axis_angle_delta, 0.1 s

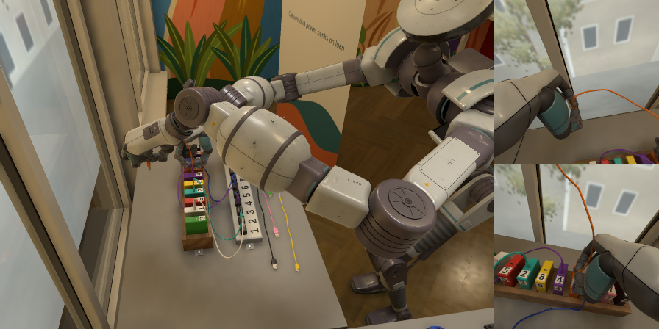R 843 -62 100, 12 35 -93, 98 -16 7, 0, tips 22 47 132, 29 66 135, 9 55 80. L 945 151 294, 12 -35 -93, -98 -16 -6, 0, tips 24 -46 133, 28 -68 135, 9 -56 79. Base. Camera 811 942 880, -12 -78 -61, -99 15 0

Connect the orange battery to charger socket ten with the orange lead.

right position: 0.1 -0.1 0.2; rotation: 0.84 0.51 0.18 0.3; gripper: 0.3; thumb: 0.2 -0.7 0.1; index: -0.3 1.1 0.0; middle: -0.1 0.0 1.1
left position: 0.0 0.0 0.0; gripper: 0.1; thumb: 0.4 -2.3 -1.3; index: 0.5 2.2 -1.7; middle: 0.0 0.0 0.0
base: 0.0 0.0 0.0
